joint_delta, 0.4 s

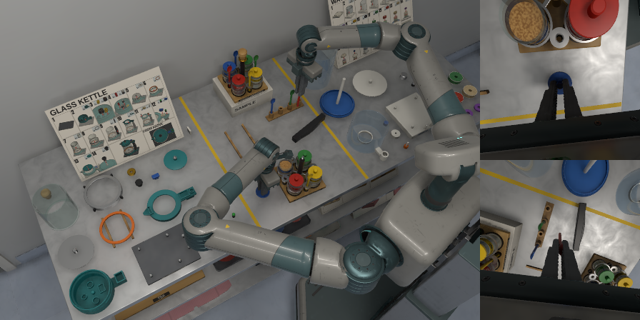R joints 99 34 -92 88 -82 93 -31, 664 -194 964, -1 0 -100, -100 7 1, 6. L joints 86 35 -97 116 -97 83 -22, 520 132 806, 0 0 -100, -97 25 1, 13. Torso joints 627. Base. Camera 12 711 2291, 38 -35 -86, -68 -73 0

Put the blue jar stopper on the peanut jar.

R500500500500500500500494 L529497525506541526575494 B500500500
